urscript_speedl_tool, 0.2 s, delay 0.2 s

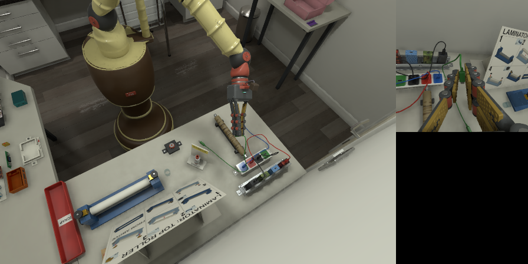R 195 693 384, 4 57 -82, -88 -37 -30, 12. Base. Camera 1757, 4 88 48, 100 -4 0

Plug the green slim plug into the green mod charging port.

speedl(in_tool([0.017, -0.161, 0.118, 0.32, 0.56, 0.23]), a=5)
rq_move(242)
set_base([0.000, 0.000, 0.00])
